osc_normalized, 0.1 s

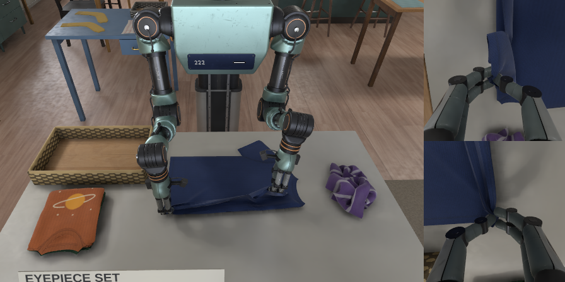R 477 -179 43, 3 10 -99, 100 0 3, 0, tips 0 -6 142, 12 7 145, -12 8 145. L 449 170 108, 19 -19 -96, -98 -2 -19, 0, tips 0 5 142, 12 -5 144, -12 -6 144. Base. Camera 1090 -41 872, -75 1 -66, 1 100 0

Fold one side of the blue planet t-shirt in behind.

[-0.011, 0.000, -0.009, 0.000, 0.000, 0.000, 1.00, 0.000, 0.000, 0.000, 0.000, 0.000, 0.000, 0.000, 0.000, 0.000, -0.055, 0.002, -0.031, 0.002, 0.021, -0.002, 1.00, 0.000, 0.000, 0.000, 0.000, 0.000, 0.000, 0.000, 0.000, 0.000, 0.000, 0.000, 0.000]
